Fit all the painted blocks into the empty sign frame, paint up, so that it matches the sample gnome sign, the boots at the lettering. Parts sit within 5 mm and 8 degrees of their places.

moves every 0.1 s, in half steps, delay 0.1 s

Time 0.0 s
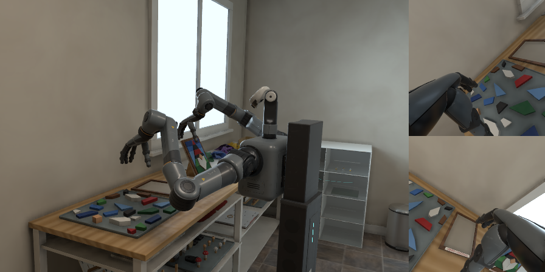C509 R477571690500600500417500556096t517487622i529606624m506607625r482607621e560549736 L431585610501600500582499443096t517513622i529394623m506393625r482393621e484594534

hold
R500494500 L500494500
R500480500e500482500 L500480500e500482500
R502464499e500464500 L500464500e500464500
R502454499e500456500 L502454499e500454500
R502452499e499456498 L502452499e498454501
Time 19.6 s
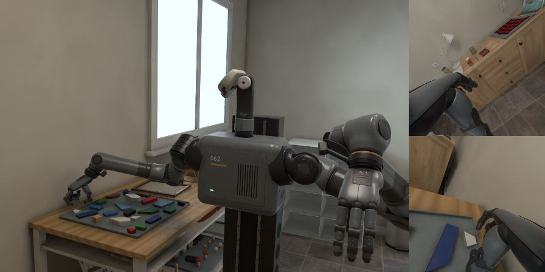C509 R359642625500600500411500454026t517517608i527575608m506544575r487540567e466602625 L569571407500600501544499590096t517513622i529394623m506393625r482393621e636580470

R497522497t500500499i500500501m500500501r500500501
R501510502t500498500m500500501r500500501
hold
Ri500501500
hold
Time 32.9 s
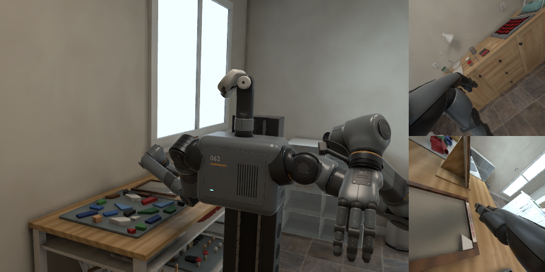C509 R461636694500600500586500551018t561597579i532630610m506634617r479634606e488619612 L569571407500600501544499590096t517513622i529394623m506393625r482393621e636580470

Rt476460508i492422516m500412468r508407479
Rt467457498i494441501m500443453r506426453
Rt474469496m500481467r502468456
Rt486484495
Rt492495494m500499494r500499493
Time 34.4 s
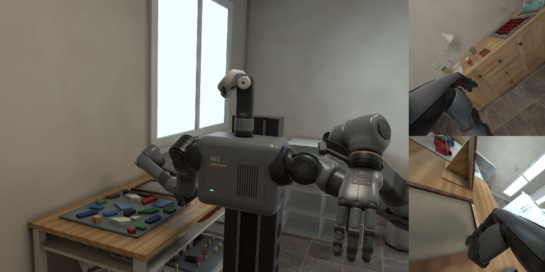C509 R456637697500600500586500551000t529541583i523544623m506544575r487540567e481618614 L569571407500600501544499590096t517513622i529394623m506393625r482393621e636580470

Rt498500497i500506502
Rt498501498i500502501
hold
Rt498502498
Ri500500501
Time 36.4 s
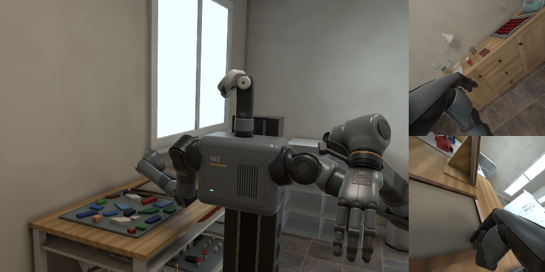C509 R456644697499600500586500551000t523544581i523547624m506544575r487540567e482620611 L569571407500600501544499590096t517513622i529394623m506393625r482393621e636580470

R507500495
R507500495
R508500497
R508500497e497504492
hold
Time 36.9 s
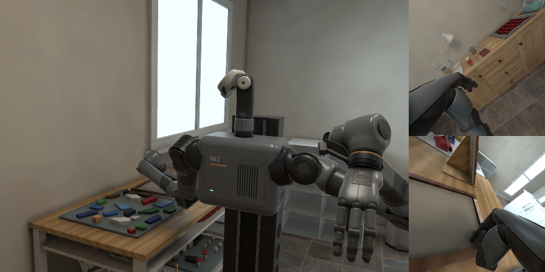C509 R458644696499600500586500551000t523544581i523547624m506544575r487540567e483621610 L569571407500600501544499590096t517513622i529394623m506393625r482393621e636580470

hold
hold
hold
R498492501
R496482501
R496468501502500499500
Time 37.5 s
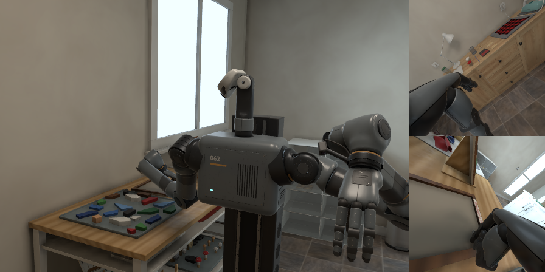C509 R458643696500600500586500551000t523544581i523547624m506544575r487540567e482621610 L569571407500600501544499590096t517513622i529394623m506393625r482393621e636580470

R498460501
R500468500
R500482500
hold
R501498502
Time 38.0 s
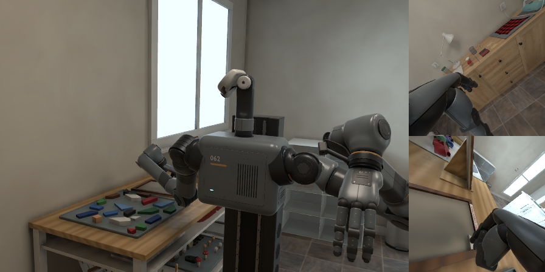C509 R457636696500600501586500551000t523544581i523547624m506544575r487540567e481619612 L569571407500600501545499590096t517513622i529394623m506393625r482393621e636580470

hold
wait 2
Rt500501502i500503501
Rt499499516i501517504
Rt497482537i503534505
Rt494454540i505550500
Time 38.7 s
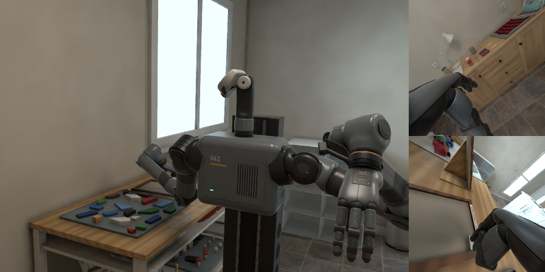C509 R457636697500600501586500551000t522542597i525561627m506544575r487540567e481619612 L569571407500600501544499590096t517513622i529394623m506393625r482393621e636580470

Rt495449526
Rt497460507i503528495
Rt499481498
Rt500492498
hold
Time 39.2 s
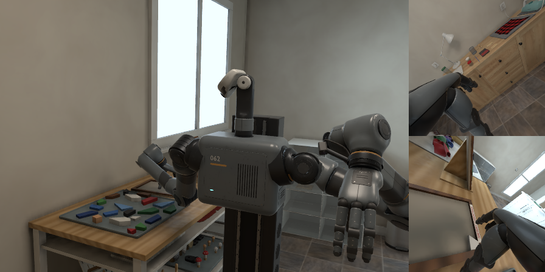C509 R457636696500600501586500551070t517488622i529605624m506544575r487540567e481619612 L569571407500600501544499590096t517513622i529394623m506393625r482393621e636580470

hold
hold
R492498507497496499500t500505501i500495501
R481498518497492499500t500510501i499489501
R464498530500486500500t500510501i499488501
R448498538500476500500t500511499i499491499
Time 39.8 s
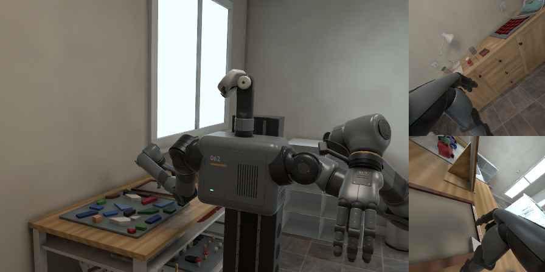C509 R453635700500600500583500556056t517496623i528594626m506544575r487540567e479616615 L569571407500600501544499590096t517513622i529394623m506393625r482393621e636580470

R431496540500458500500t500511495i499491493
R421496533501444502500t500514487i499489488
R421496516501434502500t500512489i499490490
R425498499501426502500t500504499i500498500m500500498r500500499
R431500485501422502500t500499499i500500498m500500499r500500501
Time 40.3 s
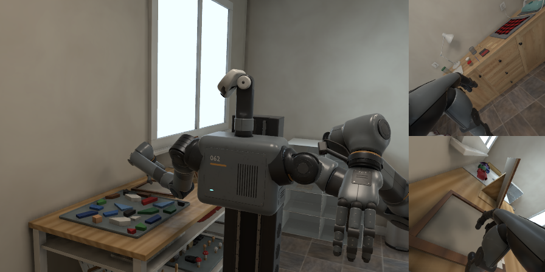C509 R433635707501600499543501590032t517513613i527580615m506544575r487540566e477613618 L569571407500600501544499590096t517513622i529394623m506393625r482393621e636580470

R435500475501422502500t500499499i500501499r500500501
R441502466501424502500t500503497i500497497m500500499r500500499
R448504462501424502500t500500497i500500497m500500501r500500499
R450504456501422502500t500499500i500500499e538504495
R453502453499424503500t500502500i500498500m500500499r500500499
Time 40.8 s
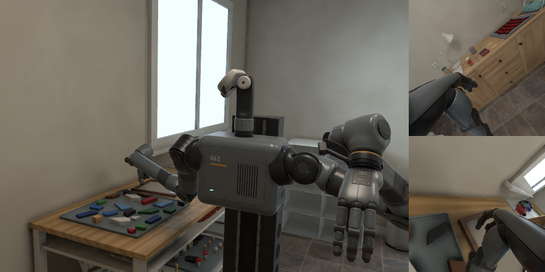C509 R417635698501600500471500596032t517513611i527580613m506544575r487540566e486615616 L569571407500600501544499590096t517513622i529394623m506393625r482393621e636580470

R456502450499424503500t500500499i500500499m500500501r500500501
R455502446499422503500t500502499i500498499m500500499r500500499
R457502445499424503500t500503499i500497498m500500497r500500497
R459502445499424503500t500500497i500500497m500500501r500500501
R461502444498422501500t500499500i500501500m500500501r500500501
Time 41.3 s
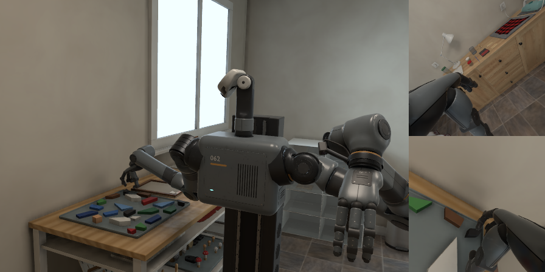C509 R405636684501600500416500554028t517516610i527577611m506544572r487540564e491613618 L569571407500600501544499590096t517513622i529394623m506393625r482393621e636580470

R461500444498422501500t500502499i500498499m500500499r500500499
R462498443499424503500t500500499i500500499m500500501r500500501
R462498443499422503500
R464498443498422501500e463478522
R466496442498424501500
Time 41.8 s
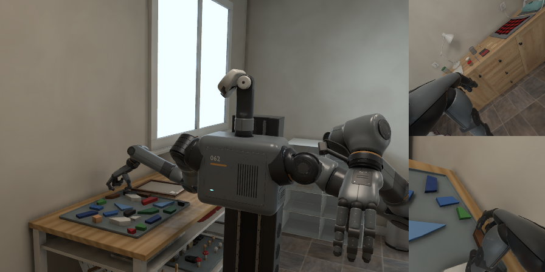C509 R395636669501600500401501484029t517515608i527578609m506544575r487540567e486607624 L569571407500600501545499590096t517513622i529394623m506393625r482393621e636580470

R466494442498422501500
R469494443500422500500
R470492441498424501500
R473490442498426501500
R473490442500424500500
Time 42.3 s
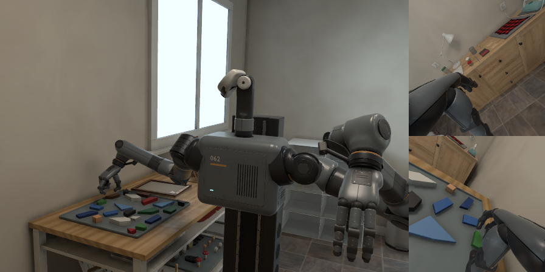C509 R386634653500600500437500422029t517515608i527578609m506544575r487540567e472599629 L569571407500600501544499590096t517513622i529394623m506393625r482393621e636580470

R474488441500424500500
R478486440500424500500
R481486441500424500500e439462497
R481484441499424498500e441452496
R483484440499426498500e447446496
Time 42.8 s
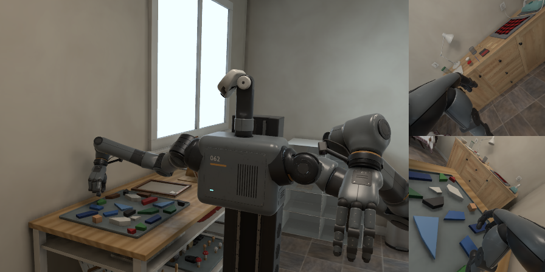C509 R379631637500600500505500400029t517515608i527578609m506544575r487540567e454589628 L569571407500600501544499590096t517513622i529394623m506393625r482393621e636580470

R481486437500426500500e447444494
R481492435500428500500e448454485
R478506434498436501500e449464478
R474520439498452501500e450470474
R476536458500480500500e462482478
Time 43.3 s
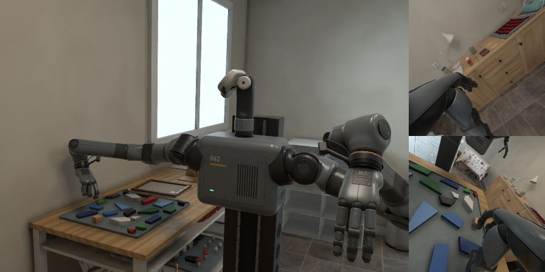C509 R373631619500600500563500422029t517515608i527578609m506544575r487540567e440577624 L569571407500600501544499590096t517513622i529394623m506393625r482393621e636580470

R484544478500504500500e482504485
R491536493500510500500e492514490
R496520499500508500500e501506496
R500508500
hold
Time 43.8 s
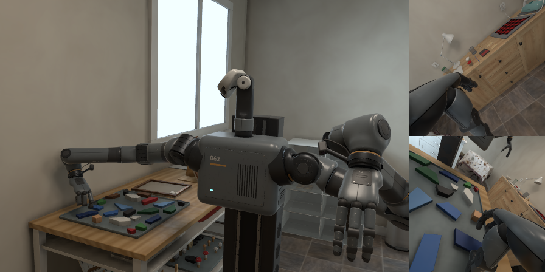C509 R371639616501600500560500420029t517515608i527578609m506544575r487540567e437578621 L569571407500600501545499590096t517513622i529394623m506393625r482393621e636580470

R500500500
hold
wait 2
R501504497t500505500i500495500
R501512497499502503500
R501520496i500495500
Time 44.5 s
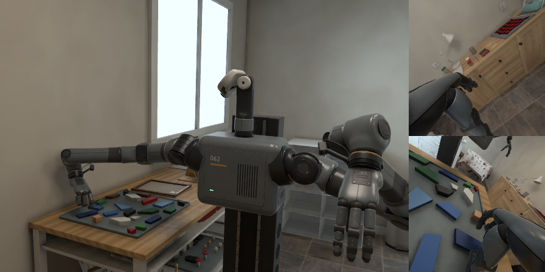C509 R371640616500600500560500420026t517517608i527576609m506544575r487540567e438578621 L569571407500600501544499590096t517513622i529394623m506393625r482393621e636580470

R501528496500502500500t500499499i500499499
R501530496t500502499i500497499m500500498r500500498
R501526497t500500499i500499500m500500499r500501500
R500516500i500498500r500500499
R501510502t500501500i500500501m500500501r500500501
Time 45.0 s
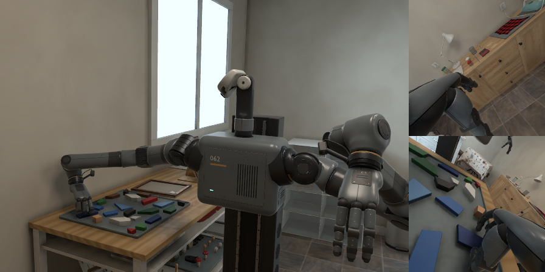C509 R371647615500600500559500419021t518520607i526571609m506544574r487541566e437582620 L569571407500600501544499590096t517513622i529394623m506393625r482393621e636580470

Ri500498500
Ri500501500
hold
hold
Rt500505500i500495500
hold
